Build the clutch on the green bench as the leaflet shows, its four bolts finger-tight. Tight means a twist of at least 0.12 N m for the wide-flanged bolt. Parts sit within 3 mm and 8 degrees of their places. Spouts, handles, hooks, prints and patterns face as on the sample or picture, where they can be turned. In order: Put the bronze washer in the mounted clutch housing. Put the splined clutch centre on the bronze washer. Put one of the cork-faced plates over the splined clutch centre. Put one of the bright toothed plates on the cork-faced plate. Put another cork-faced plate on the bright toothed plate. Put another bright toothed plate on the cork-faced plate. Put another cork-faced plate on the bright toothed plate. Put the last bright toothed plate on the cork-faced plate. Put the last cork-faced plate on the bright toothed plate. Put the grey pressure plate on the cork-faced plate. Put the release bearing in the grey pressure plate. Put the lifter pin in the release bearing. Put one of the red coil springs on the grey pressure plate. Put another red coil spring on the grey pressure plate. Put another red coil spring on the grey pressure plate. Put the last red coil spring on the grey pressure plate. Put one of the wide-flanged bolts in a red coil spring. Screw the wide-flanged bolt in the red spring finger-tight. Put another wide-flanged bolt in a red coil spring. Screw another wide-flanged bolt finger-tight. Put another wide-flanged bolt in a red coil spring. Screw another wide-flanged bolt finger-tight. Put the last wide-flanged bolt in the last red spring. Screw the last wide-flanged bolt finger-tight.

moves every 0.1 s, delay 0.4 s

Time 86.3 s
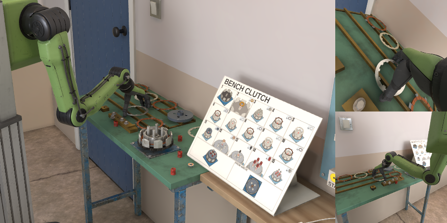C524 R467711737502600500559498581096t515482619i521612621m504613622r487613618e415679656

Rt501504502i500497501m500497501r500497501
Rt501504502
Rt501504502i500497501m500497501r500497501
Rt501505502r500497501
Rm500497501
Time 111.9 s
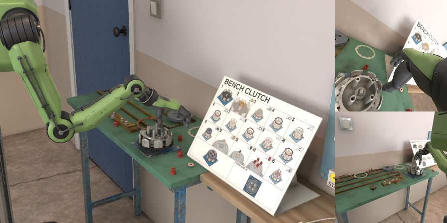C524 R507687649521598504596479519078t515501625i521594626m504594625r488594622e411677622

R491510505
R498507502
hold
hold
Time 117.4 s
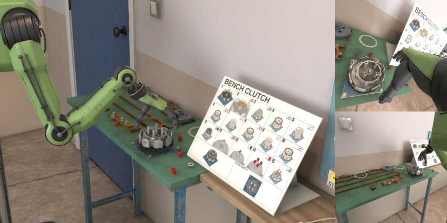C524 R492685645500600502600500509096t515479618i521615619m504615620r488616617e412677617

B495500578
B495500581
B495500582
B495500581
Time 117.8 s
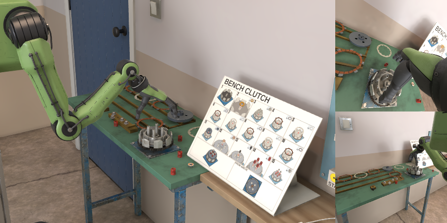C524 R491685668499600502597500526096t515479618i521615619m504615620r488616617e416677627

B495500579
B496500575
B496500569
B496500562
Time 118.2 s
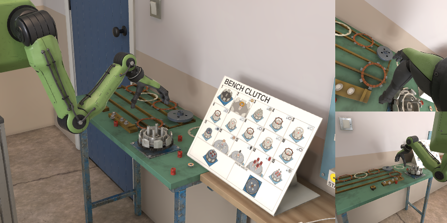C524 R482685697499600502588500548096t515479618i521615619m504615620r488616617e420677640

B496500554
B497500544
B498500534
R500500500 B498500523
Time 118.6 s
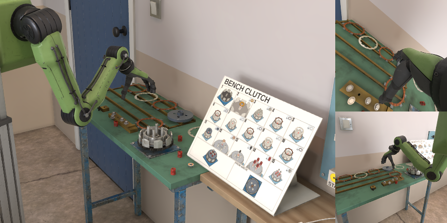C524 R469685723499600501575500566096t515479618i521615619m504615620r488616617e420677653

B499500512
R500500499
hold
hold
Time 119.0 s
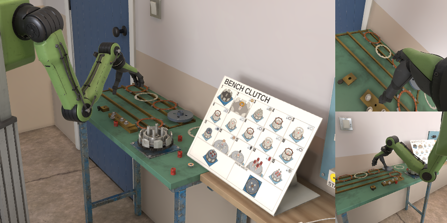C524 R457685736499600501565500576096t515479618i521615619m504615620r488616617e419677661

R500500500
hold
hold
hold
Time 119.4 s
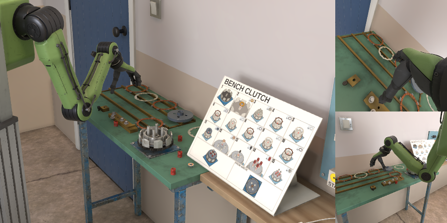C524 R456685738499600501564500577096t515479618i521615619m504615620r488616617e419677662

R503500496500502500500
R507500492500505500500
R514500484500510500500
R520500477500514500500
R524500473500516500500
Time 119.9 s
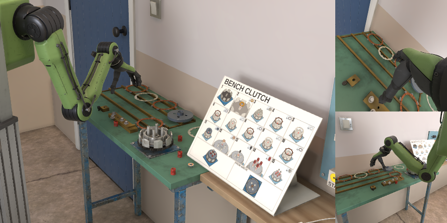C524 R456685738499600501564500577096t515479618i521615619m504615620r488616617e419677662

R525500473500517500500
R524500473500518500500
R523499474500518500500
R522500474500518500500
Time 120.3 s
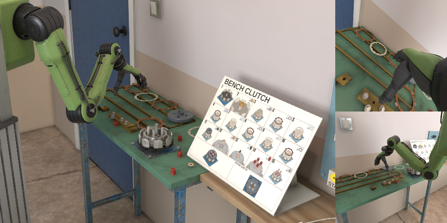C524 R462685731499600502575500566096t515479618i521615619m504615620r488616617e424676656

R522500475499518500500
R522503476499518500500
R521507476500517500500
R520518477500515500500
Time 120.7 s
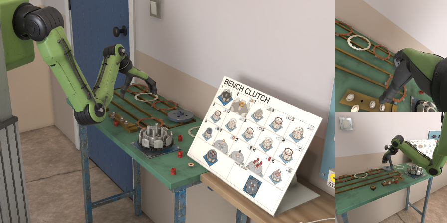C524 R472685720499600502590500544096t515479618i521615619m504615620r488616617e433673646

R519527479500511500500
R513533485500504500500
R507534492500497500500
R502526496500494500500
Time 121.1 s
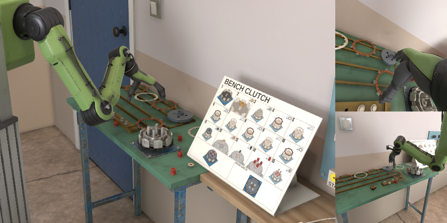C524 R481687710500600502598500520096t515479618i521615619m504615620r488616617e440669638

R500516499500495500500
R500507500
hold
hold
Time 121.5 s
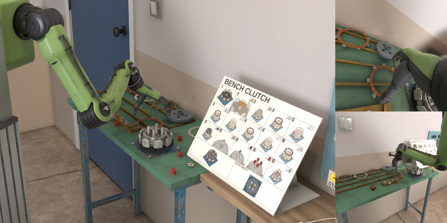C524 R486701704499600502599500516096t515479618i521615619m504615620r488616617e440668630

hold
hold
hold
R500499501
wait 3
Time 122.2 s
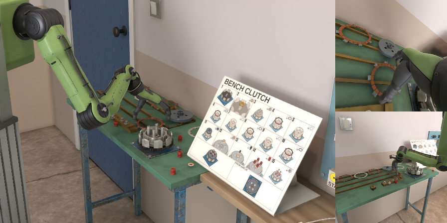C524 R486704704500600502598500519096t515479618i521615619m504615620r488616617e439668628

R500502499500499500500
R500506499500498500500
R500510499500497500500
R500512499500497500500
R500511499500497500500
R500508500
R502504501
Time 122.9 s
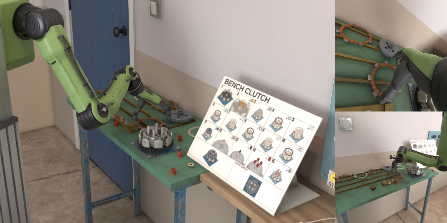C524 R486705704500600502598500520096t515479618i521615619m504615620r488616617e438668628

R504501501500501500500
R505499501500502500500
R505499501
R503500501500501500500
